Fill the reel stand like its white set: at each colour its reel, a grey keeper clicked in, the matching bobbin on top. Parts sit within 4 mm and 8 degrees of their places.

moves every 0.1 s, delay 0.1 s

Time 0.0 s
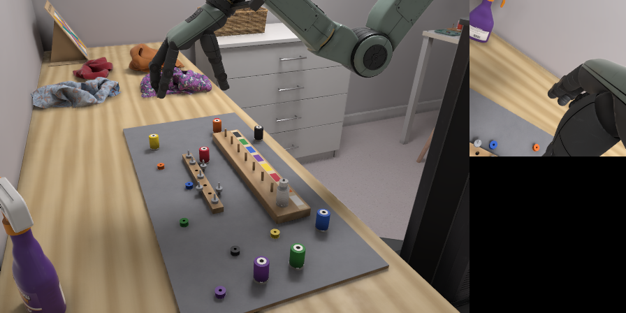C529 R476568446500600500405500470115t519487648i527625649m505626650r484626645e574556475

hold
Rm500498500
Ri497500500m500477498r500488501
Ri495500500m501448482r500451492
Ri493500499m502435455r502429465
Rm502451449r503438437
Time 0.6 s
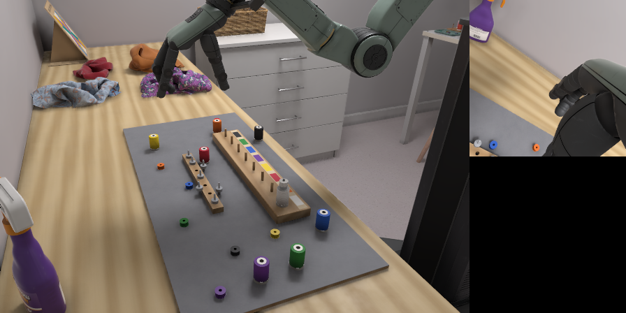C529 R476568446500600500405500470100t519487648i524625649m506588641r483594644e574556475

Rm502478463r503470443
hold
Rm501498492r500500491
Rm500500494r500500498
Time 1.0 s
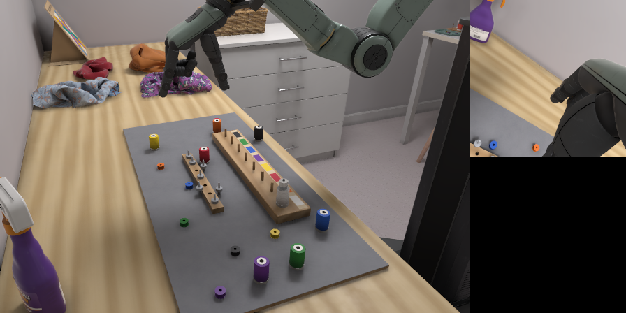C529 R476568446500600500405500470080t520487647i520621650m508552594r486548581e574556475

R500502500
R500508500e500508500
R500516500e500517500
R500523500e501522500
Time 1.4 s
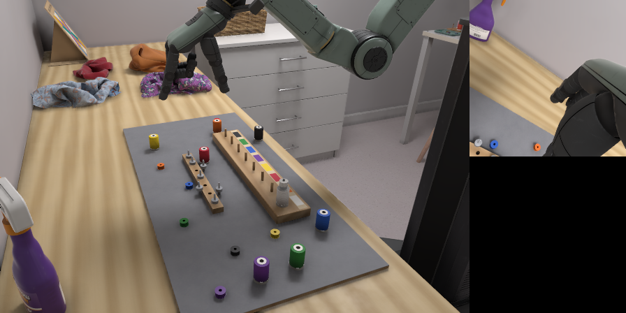C529 R476570446500600500405500470081t520487647i520621650m508553590r486548580e575558475

R500525500e502522500
R500524500e502521500
R500520500e500520500
R500519500e500520500
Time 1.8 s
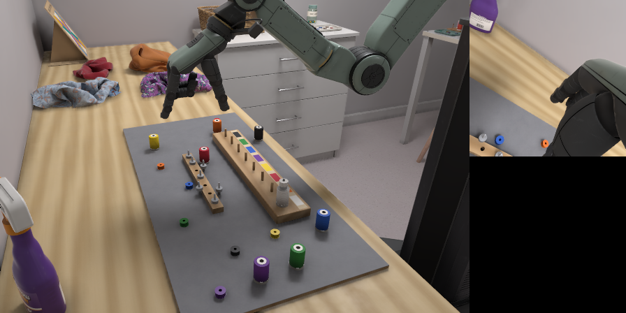C529 R476582446500600500405500470081t520487647i520621650m508553590r486548580e575569475

R500519500e500520500
R500519500e500520500
R500519500e500520500
R500515500e498519500
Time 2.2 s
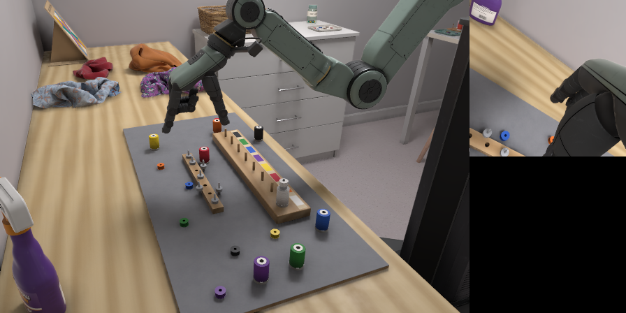C529 R476591446500600500405500470081t520487647i520621650m508553590r486548580e575578475

R500508500e497513499
hold
R500499500
hold
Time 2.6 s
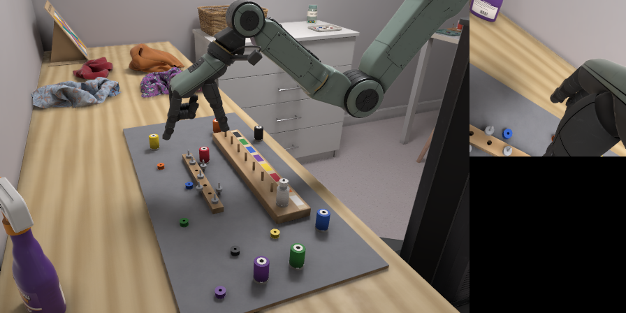C529 R476592446500600500405500470081t520487647i520621650m508553590r486548580e574582475

hold
R500502501t500501500i499500500
R501502503500499500500t500504501i500497500
R501504506t500507501i500494500
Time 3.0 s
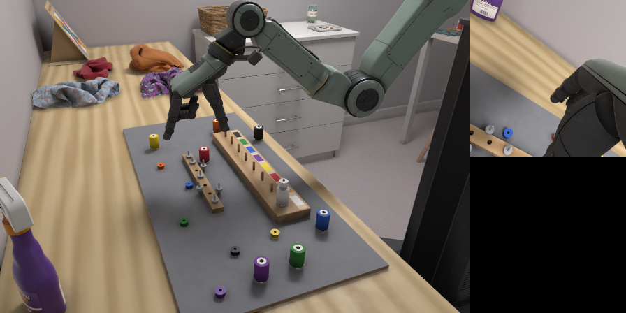C529 R476593447500600500405500470079t520488648i519620650m508553590r486548580e575582475

R501505508t500509501i500491500
R502508512500499501500t500511501i500490500
R502510515t500511500i500490500
R503512517500499500500t500511500i500489500
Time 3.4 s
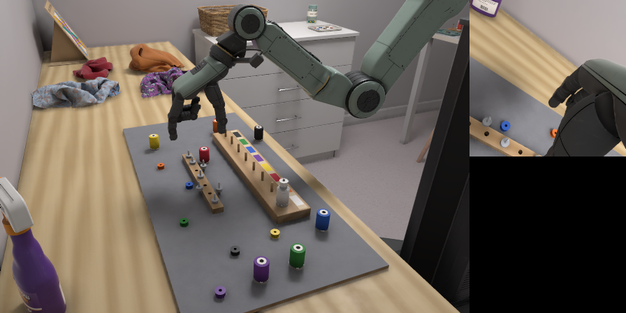C529 R477596452499600500405499469060t520501649i520607650m508553590r486548580e577584478

R503512518t500510500i500489500
R503513520500499500500t500510500i500489500
R503513520t500510500i500489500
R503513519500499500500t500509500i500489500
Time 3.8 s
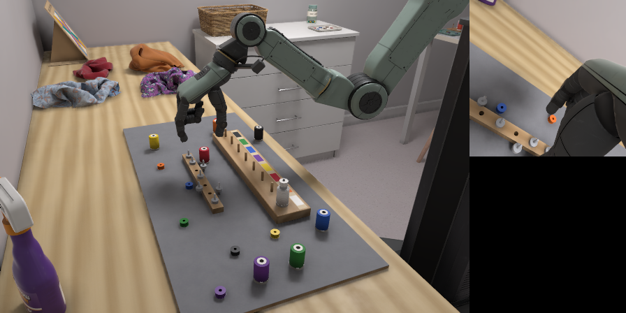C529 R478602460499600500406499467041t520513649i520594650m508553590r486548580e581586482

R503513519t500509500i500495500
R502512517500499500500t500510500i500495500
R502511515t500501499i500496499
R502510511500499501500t501511498i502484497m500500497r500500497
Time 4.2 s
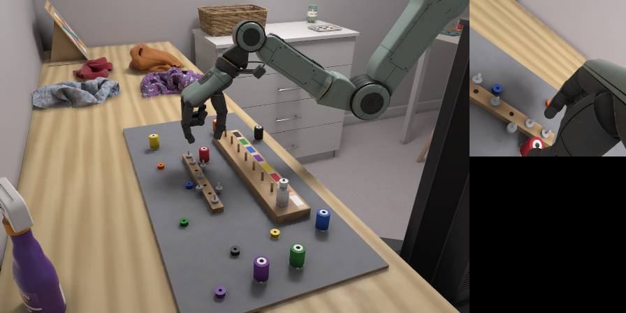C529 R479607468499600500406499466027t520523649i520587650m508553590r486548580e584588485

R501508508t499500500i500499500m500499500r500500499
R501506505500499500500t499503501i499502501m500500501
R500504502t500505500i500499500m500500501
Rt500502500i499502500m500501500r500500501
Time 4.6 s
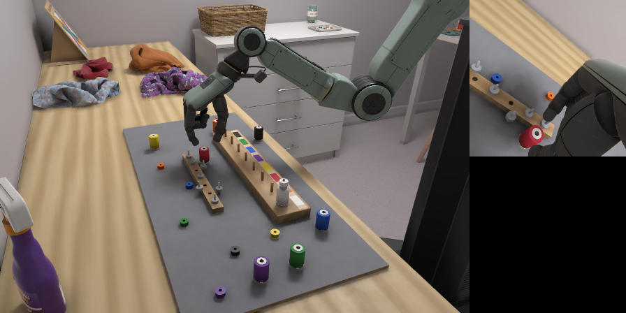C529 R480610470499600499406499465022t519526649i520583650m508552590r486548579e585588486

R500500500
hold
hold
R498502500
R496505499i500501500
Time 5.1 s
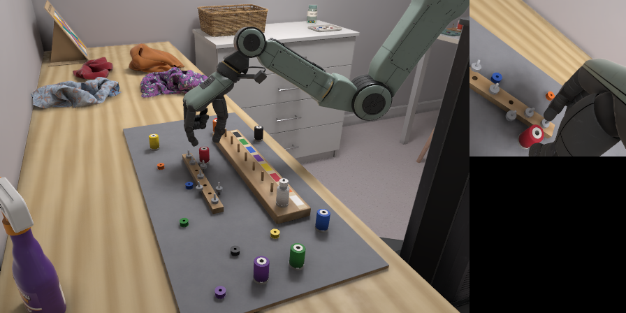C529 R480610470499600500406499465022t519528649i520584650m508553589r486548580e585588486

R497508499
R500510500
R501513500
R500514500t500502500i500499500
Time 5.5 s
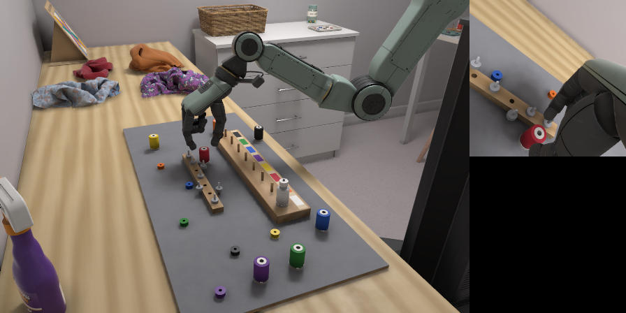C529 R479614470499600500406499465022t519527649i520585650m508553589r486548580e586589486

R500511500t500505500i500496500
R500505500t500508500i501492500
R500502500t500510500i501490500
R500501500t500501500i500499500
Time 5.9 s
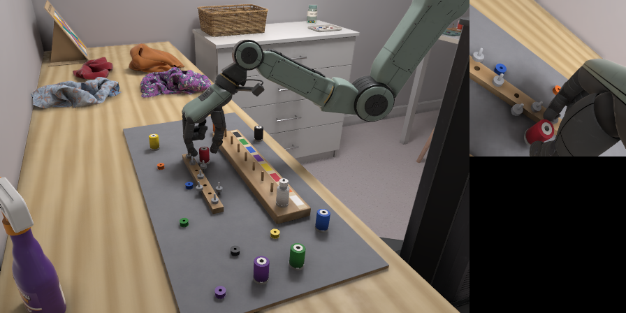C529 R479618470499600500406499465014t520533649i521580650m508553589r486548580e587589486

Rt500505499i500495499m500500498r500500498
Rt501508498i501492498m500500496r500500496
Rt501510498i501490498
Rm500500496r500500496
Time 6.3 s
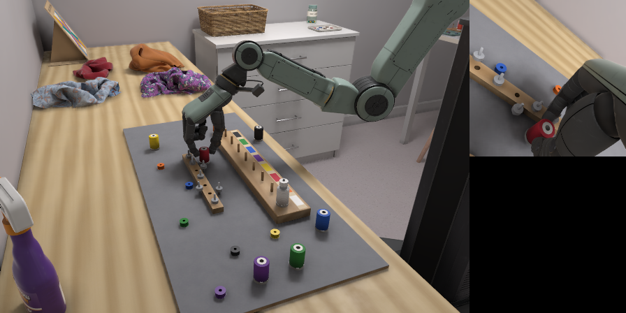C529 R479618470499600500406499465010t520536648i521577650m508553587r486548578e587589486

R501499500t500510498m500500496r500500497
R502492499i501491498r500500497
R504484496m500500496r500501497
R515478487m500500496r500501497
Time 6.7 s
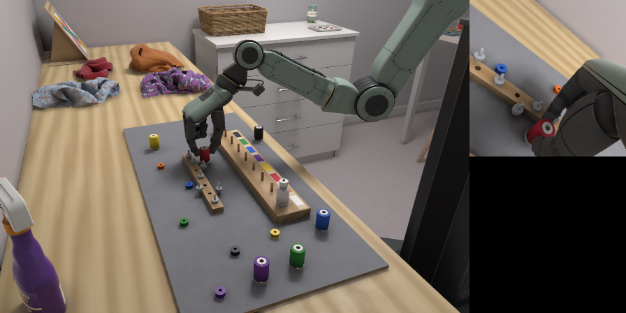C529 R479617470499600499406499465009t519537649i521576650m508553583r486548573e587589486

R528476477
R536479470t501509497m500500497r500501497
R540484466m500501497
R541487465
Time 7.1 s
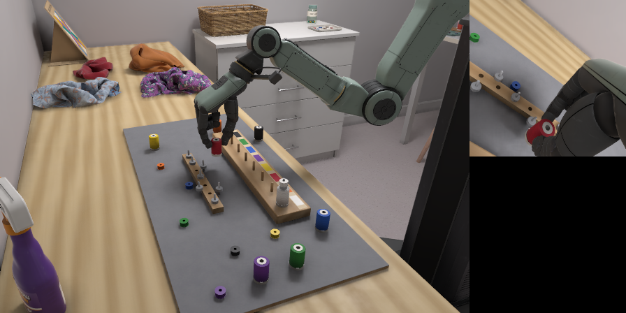C529 R489607461498600500406498465009t519537649i521576650m508553579r486550570e592591483

R541489466t501509498r500502498
R541493467
R538499468
R526506478
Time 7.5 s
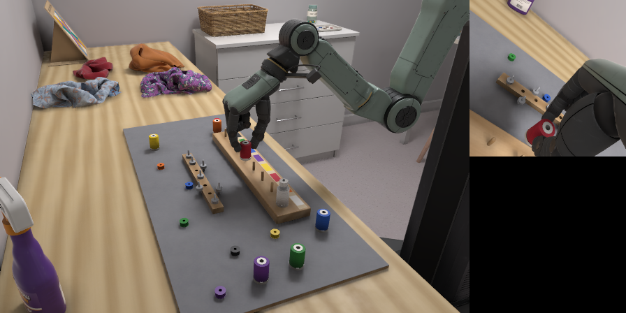C529 R509602444498600500406498465009t519537648i521576650m508554576r486552567e606595479

R514511489
R505509496
hold
hold
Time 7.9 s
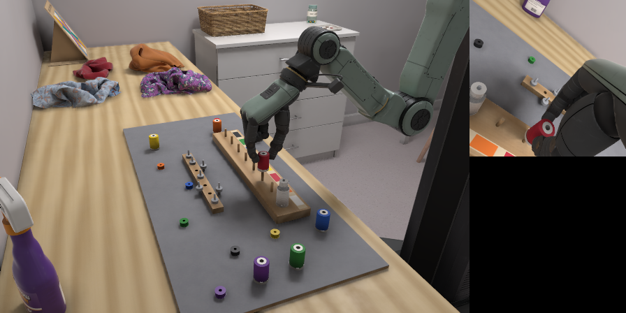C529 R515605440498600500406498465009t519537648i521576650m508554576r486552567e610596479

hold
hold
R499502499
R499504499
R500504499
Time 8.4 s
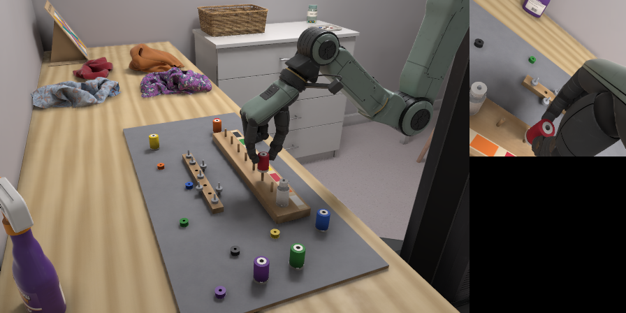C529 R515606439499600500406499465009t519537648i521576650m508554576r486552567e609596479

R500504500
R500505500
R500505500
R500504500
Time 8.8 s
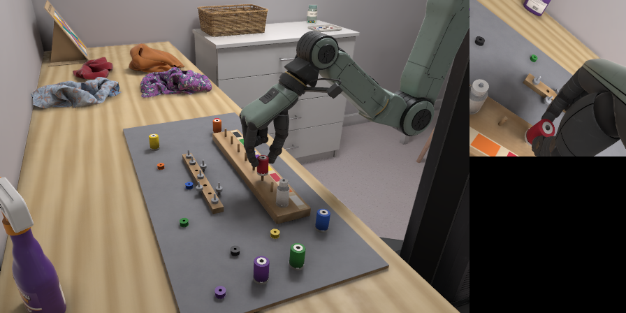C529 R515608439499600500406499465009t519537648i521576650m508554576r486552567e610596479

R500504500
R500505500
R500505500
R500505500
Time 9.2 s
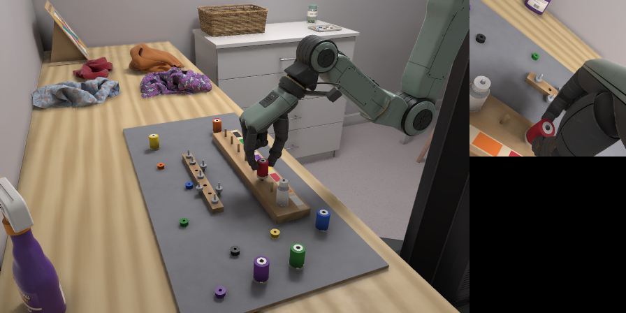C529 R515610439499600500406499465009t519537648i521576650m508554576r486552567e611597480

R500505500t501504499i501495499
R500505500t500501500i500499500
R500503500t500499500i500501500
hold
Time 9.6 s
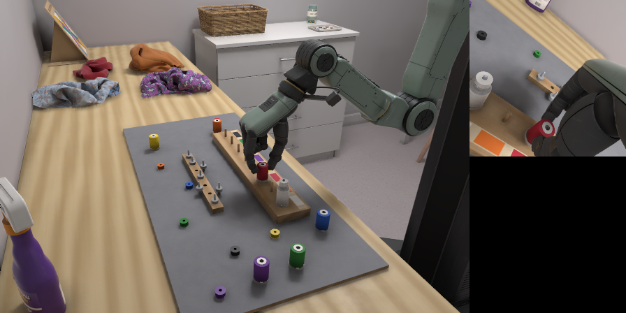C529 R515612439499600500406499465010t520536649i521577650m508554576r486552567e613597480

Rt500499500i500501500
Rt500499500i500501500
Rt500496500i499504500
hold
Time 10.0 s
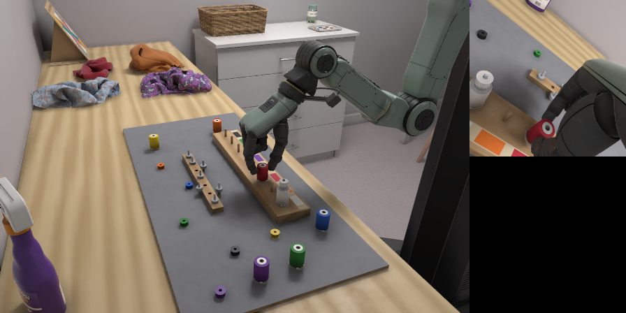C529 R515612439499600500406499465013t519535649i521579650m508554576r486552567e613597480

Ri500502500m500500502r500499502
R500498500t500503500i500496500m500498513r500496513
R500492500t500506500i501494500
R499482500i501494500
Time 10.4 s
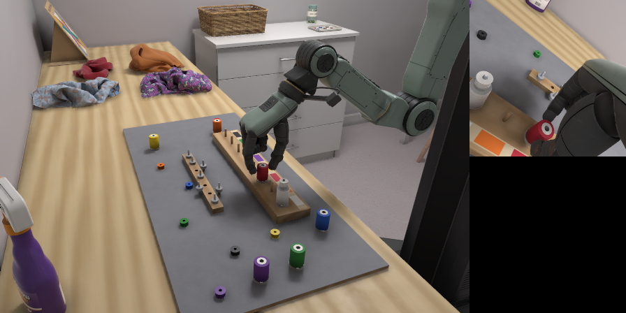C529 R515611439499600500406499465012t519534649i520579650m508552586r486548577e612597480

R494469499i500496499r500500502
R486464498t501506498i501493498m500500499r500501498
R469477495t501510497i501490497m500500496r500500496
R456498492
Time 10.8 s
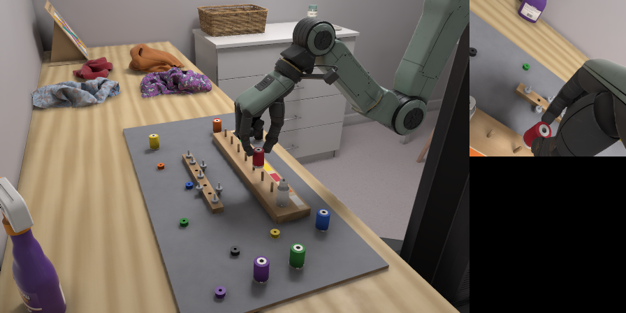C529 R508599438499600499406498465009t520536648i521576650m508552588r486549578e600593476

R451513491t501510497i502490497m500500496r500500496
R453521492m500500496r500500497
R455524492t501509498m500500496r500500497
R460524493m500500496r500501497
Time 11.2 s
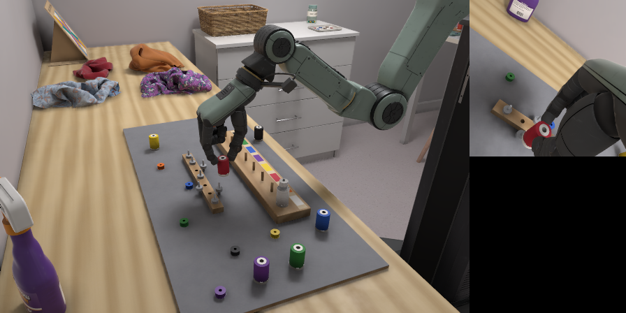C529 R489605435500600500407500465008t520537648i521576650m508552583r486548574e589589473

R471519495
R483513497t501510498i501491498m500500496r500501497
R493507498
Rm500501497r500501497
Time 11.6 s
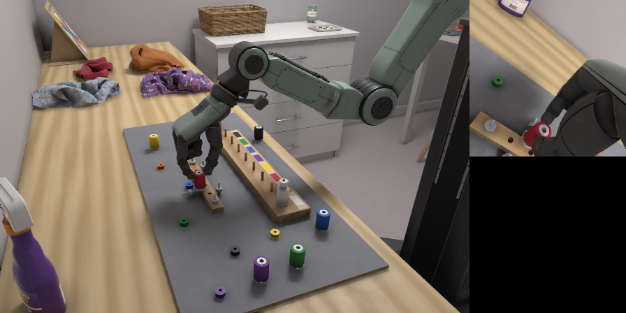C529 R478612433499600500406499465008t520537649i521576650m508552578r486549570e582585472

hold
hold
Rm500501499r500502499
hold
hold
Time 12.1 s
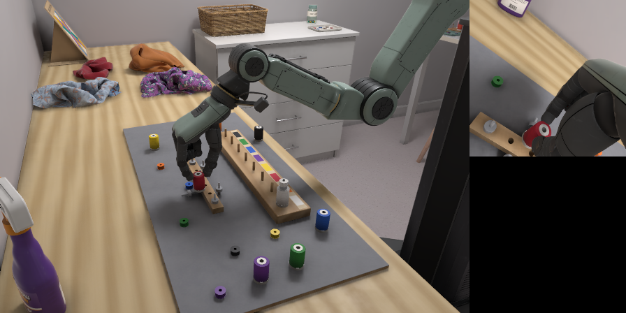C529 R478612433499600500406499465009t520537649i521576650m508554576r486552568e582586472

hold
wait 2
R501492500
R505483501
R518476503
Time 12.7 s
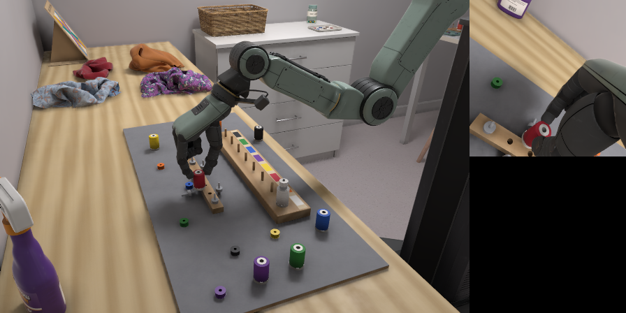C529 R479609433498600499406498465009t520537649i521576650m508554576r486552567e582586472

R533475506
R546483508
R552493509
R553500510
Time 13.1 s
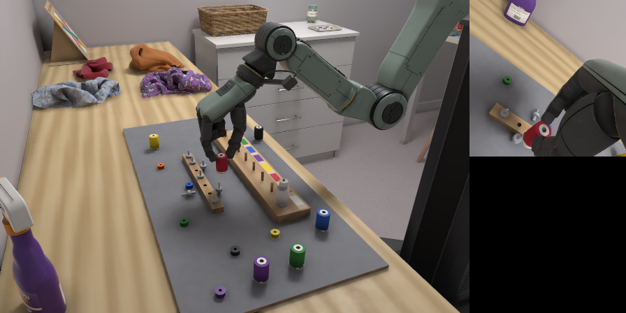C529 R494601436498600499406498465009t520537649i521576650m508554576r486552567e589589473

R550503509
R537505507
R523505504
R511504502
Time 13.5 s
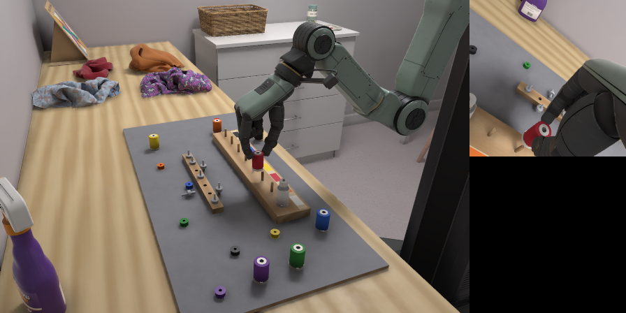C529 R513602439498600499406497465009t520537649i521576650m508554576r486552567e606595478

hold
hold
hold
hold
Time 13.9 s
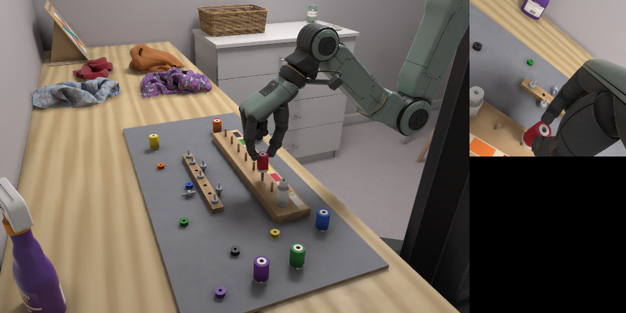C529 R514603439499600500406498465009t520537649i521576650m508554576r486552567e608596478

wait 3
R500501500
R500502500
R500503500
R500504500t502510497
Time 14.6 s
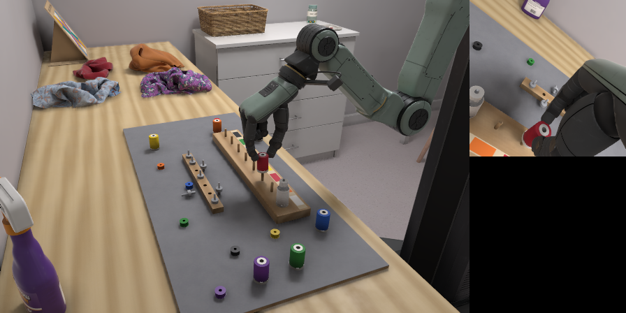C529 R514604439499600500406499465009t520537649i521576650m508554576r486552567e608596479

R500505500
R501505500
R501505500
R500505500
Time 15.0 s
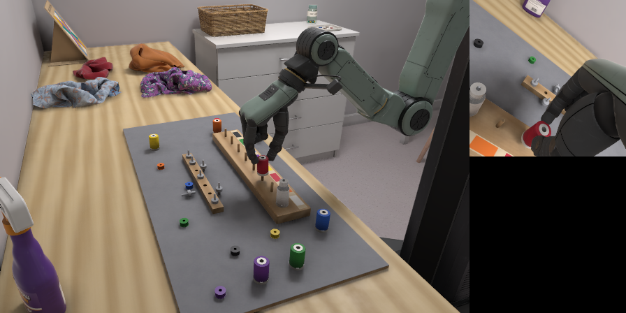C529 R514606439499600500406499465009t520537648i521576650m508554576r486552567e609596479

R500505500
R500504500
R500504500
R500505500
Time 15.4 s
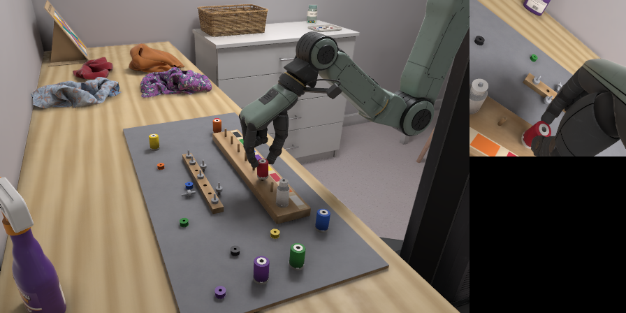C529 R514608439499600500406499465009t520537648i521576650m508554576r486552567e610596479

R500505500t500505499i500495499
R500504500t500500501i500499500
R500503500t500499500i500501500
R500502500
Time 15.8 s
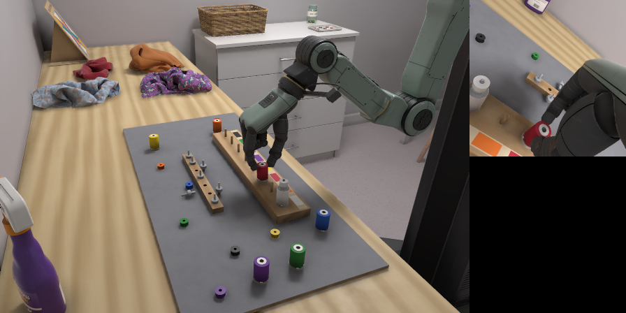C529 R514610439499600500406499465011t520536649i521577650m508554576r486552567e611597480

Rt500500499i500501500
Rt500499500i500501500
Rt500496500i499504500
Ri500504500
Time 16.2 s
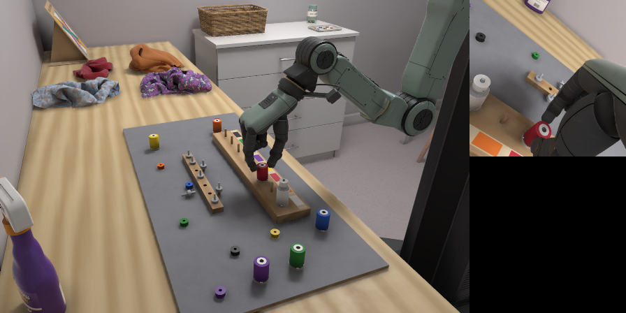C529 R514610439499600500406499465013t520535649i521578650m508554576r486552567e611597480

Rm500499502r500499502
Ri500501500m500499507r500498506
Rm500498509
Rm500499509r500499506
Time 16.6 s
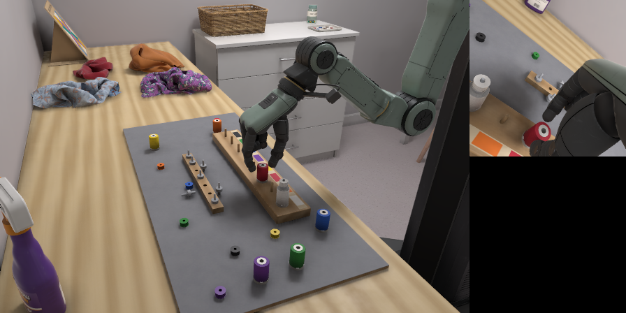C529 R514610439499600500406499465017t520531648i521582650m508553582r486550572e611597480

Rt499499500m500500503r500499506
Rm499500503r500499505
Rm499500503r500499504
R501495500t500497500i499503499
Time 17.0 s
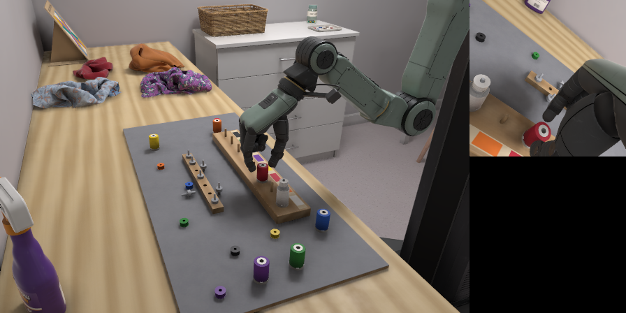C529 R514610439499600500406499465017t519531648i521582650m508552587r486549578e611597480

R501487500t500496500m500501503
R511483496i499503500
R530485489
R543491481
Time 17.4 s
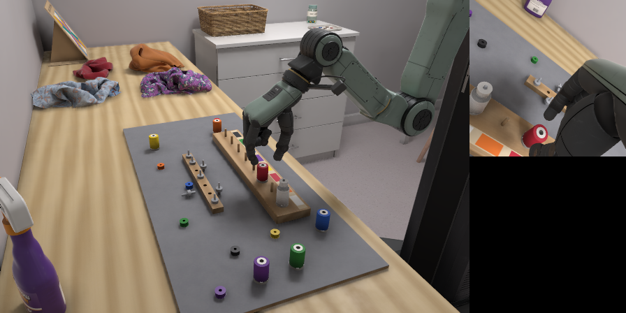C529 R520604437498600499406498465023t519527648i520586650m508553590r486549579e613597479

R547500474
R543507466
R533509458
R523510451
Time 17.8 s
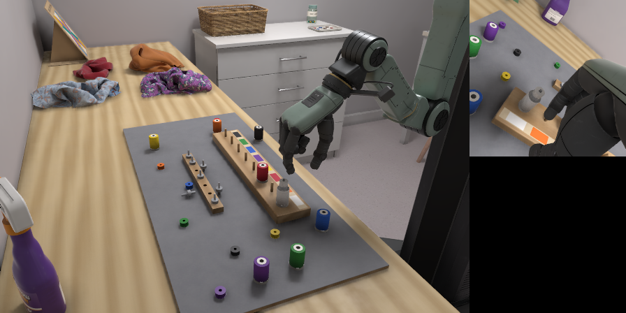C529 R537605425498600500406498465023t519527648i520586650m508553590r486549579e621598481

R514510448
R507509456
R503508470
R501506484
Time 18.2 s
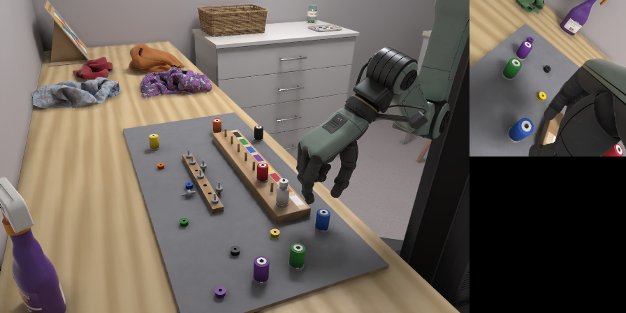C529 R542610404498600500406499465023t519527648i520586650m508553590r486549579e619597474

R500502494
R500500499
hold
hold
R499506500
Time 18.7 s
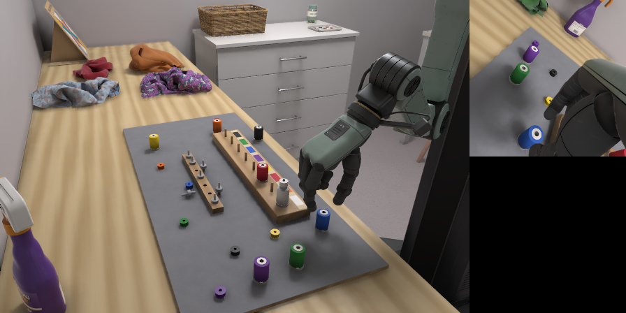C529 R543611402499600500406499465023t519527648i520586650m508553590r486549579e619597474

R499513500
R500515500
R500514500t500502500i500497500
R500509500t500506500i500493500
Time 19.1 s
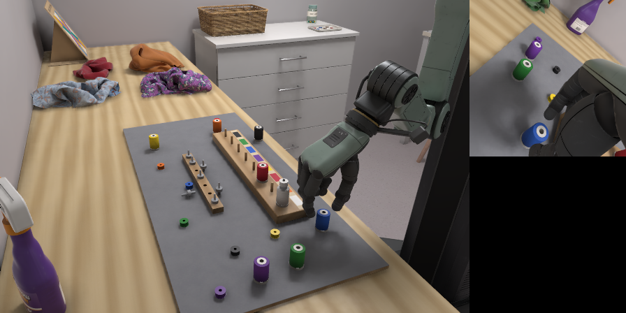C529 R542616402499600500406499465023t519527648i520586650m508553590r486549579e620597475

R500505500t500509500i501490500
Rt500511500i501493500
R500501500t500503500i501493500
Rt500498500i500498499
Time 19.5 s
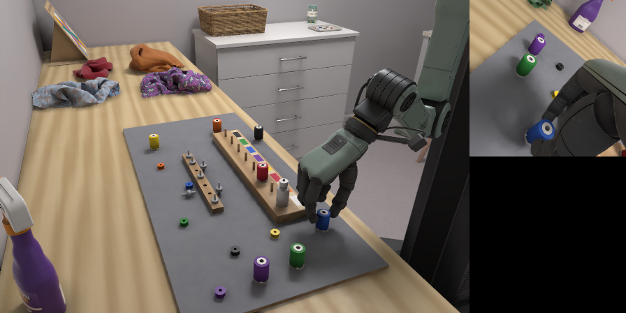C529 R542618402499600500406499465011t519535649i521577651m508553590r486549579e621598476

Rt501501499i501493498m500500499
Rt501507498i501492497m500499496r500500497
Rt501511497i501491497
Ri501492498m500500496r500500496
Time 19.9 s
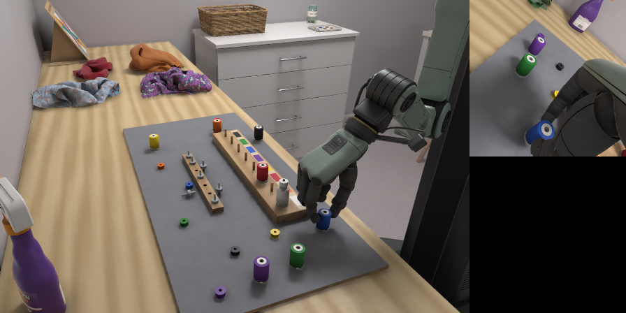C529 R542618402499600500406499465010t520534648i521574650m508553588r486549578e621598476

Rm500500496r500500497
Rm500500496r500500497
Ri501491498m500500496r500500497
R500497500m500500496r500501497
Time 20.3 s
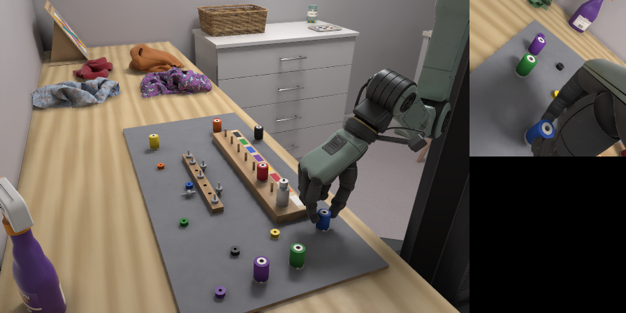C529 R542618402499600500406499465009t520536648i521575650m508552583r486549574e621598476

R500489501
R499480508t500508498m500500496r500501497
R496474523
R493474538m500501497r500501497
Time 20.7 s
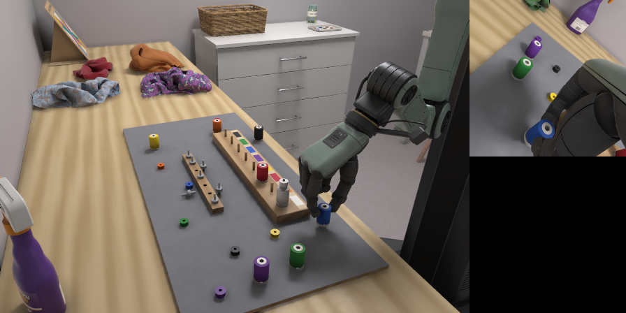C529 R542612405498600499406498465009t520536648i521575650m508553578r486550571e620597476

R490482548
R487491553
R485496554m500501499r500501499
R482497552
